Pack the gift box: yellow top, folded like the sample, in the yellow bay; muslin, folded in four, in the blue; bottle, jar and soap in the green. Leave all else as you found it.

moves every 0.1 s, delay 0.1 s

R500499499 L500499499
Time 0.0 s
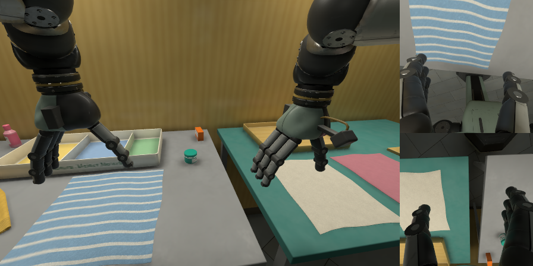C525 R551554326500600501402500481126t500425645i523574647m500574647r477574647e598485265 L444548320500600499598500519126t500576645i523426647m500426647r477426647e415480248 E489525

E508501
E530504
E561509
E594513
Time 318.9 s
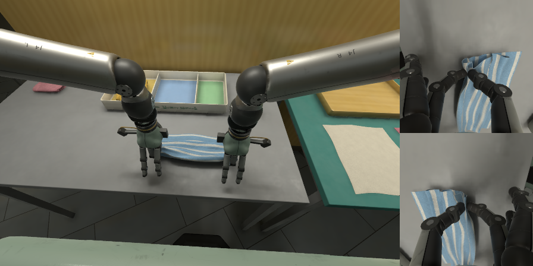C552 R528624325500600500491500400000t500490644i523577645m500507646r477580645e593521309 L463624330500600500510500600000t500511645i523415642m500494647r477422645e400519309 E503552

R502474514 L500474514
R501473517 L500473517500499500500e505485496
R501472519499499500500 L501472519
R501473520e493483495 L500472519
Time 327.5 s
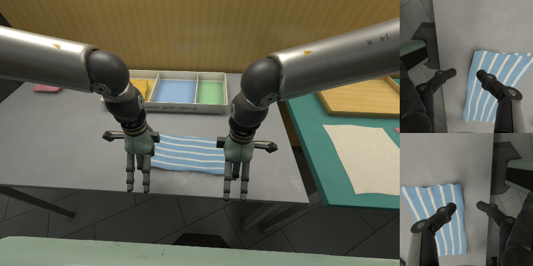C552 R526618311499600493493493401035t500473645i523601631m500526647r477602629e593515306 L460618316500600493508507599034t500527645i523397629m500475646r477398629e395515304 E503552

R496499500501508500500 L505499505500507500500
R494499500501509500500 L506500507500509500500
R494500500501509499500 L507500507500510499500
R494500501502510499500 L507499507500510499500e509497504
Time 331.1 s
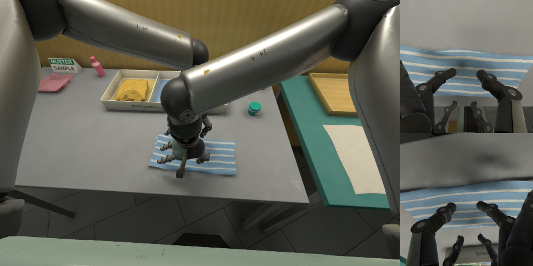C552 R493624321501599514401499513035t500473645i523601631m500526647r477602629e557520315 L496624347500599486599498487034t500527645i523397629m500475646r477398629e441514319 E503552

R500506499 L501505498
R501508500 L500509497
R501510500500500501500 L500510497
R501511499 L500511497
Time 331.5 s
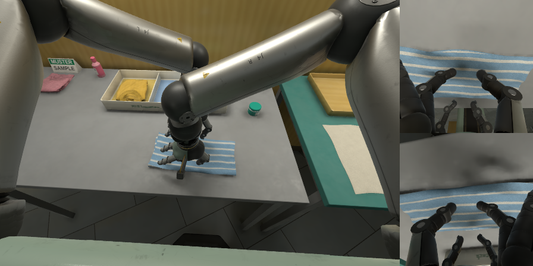C552 R493627321501599514401499513035t500473645i523601631m500526647r477602629e557522316 L496627347500599486599499487034t500527645i523397629m500475646r477398629e441516320 E503552

R501511499 L500510497
R500509499 L500508498
R500506499 L500507498
R500503499
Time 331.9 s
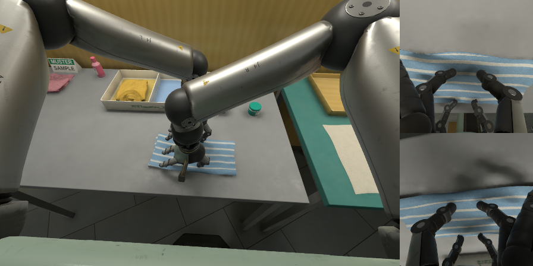C552 R493632321500599514401499513035t500473645i523601631m500526647r477602629e557525317 L496632346500599486599498487034t500527645i523397629m500475646r477398629e442519321 E503552

L500501499500500501500
L500499499
hold
hold
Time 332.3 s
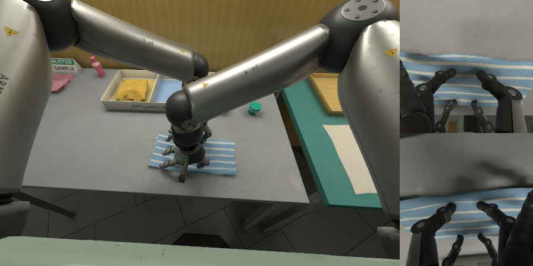C552 R493633321500599514401498513035t500473645i523601631m500526647r477602629e557525317 L496632346499599486599499487034t500527645i523397629m500475646r477398629e442519321 E503552

hold
R501500499 L500500499
R501501499 L500501499
R500502499 L500502499
R500502500 L500502499
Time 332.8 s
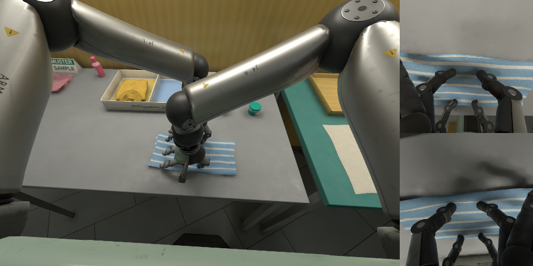C552 R493633321500599514401498513035t500473645i523601631m500526647r477602629e557526317 L496633346499599486599499487034t500527645i523397629m500475646r477398629e442519321 E503552

R500502500 L500502498
L500502498
L500503499
L500503499
hold
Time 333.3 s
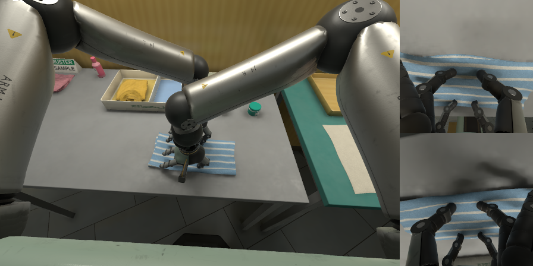C552 R493633322501599514401499513034t500473645i523601631m500526647r477602629e556526318 L496634346499599486599499487034t500527645i523397629m500475646r477398629e442520322 E503552

L500502499m500500501
hold
R500502499
hold
Lm500499501
Rt500501500
hold
R500502499500500500500 Lm500499502
R500502499500500499500 Lt500500501
R500502499500500499500 L500502499500500500500
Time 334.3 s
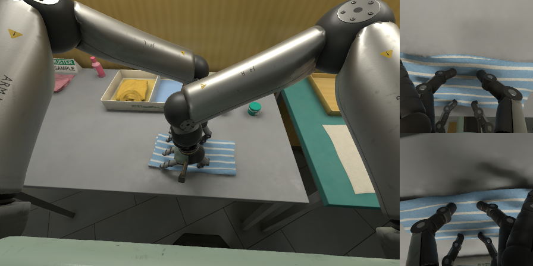C552 R493633322502599514401500513034t500473645i523601631m500525647r477602629e555526318 L496634346499599486599500487034t500527645i523397629m500475647r477398629e443520322 E503552

R500502499500500499500m500499500 L500502499
R501502499500500499500 L500502499500500500500
R501502499500500499500
L500502499t500499500
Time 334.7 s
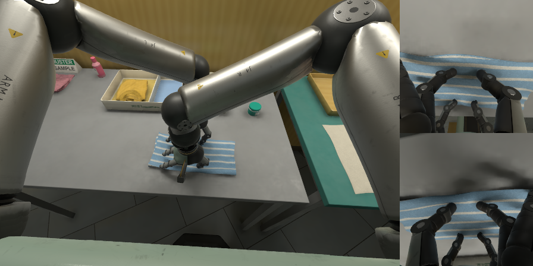C552 R493633322503599514401501513033t500473645i523601631m500525646r477602629e554526317 L496634346498599486599500487034t500527646i523397629m500476647r477398629e443520322 E503552

Rm500500501 Lt500499499
Lm500498500
Lt500500499
Rt500500499
Rm500501501 Lt500501500
hold
Rt500499500 Lm500498501
Rt500502501i500502498m500497501 Lt500497500m500502500
R501502499500500500500t500503501m500496501 Lt500496500m500504500
R502503499t500504500m500496500 L500502499
